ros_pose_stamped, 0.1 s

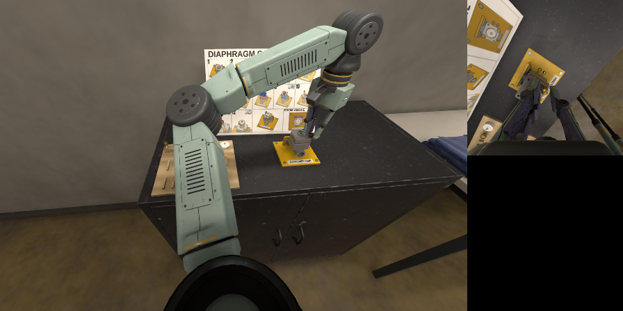R 651 -248 110, 0 0 -100, -80 -61 0, 18. Camera 237 -1 422, 71 -1 -71, -2 -100 0
pose: {position: {x: 0.6509, y: -0.2482, z: 0.1101}, orientation: {x: -0.896, y: 0.444, z: 0.001, w: 0.001}}
gripper: {position: 0.0181}

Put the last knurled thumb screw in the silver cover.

pose: {position: {x: 0.6508, y: -0.2482, z: 0.1136}, orientation: {x: -0.896, y: 0.444, z: 0.001, w: 0.001}}
gripper: {position: 0.0249}
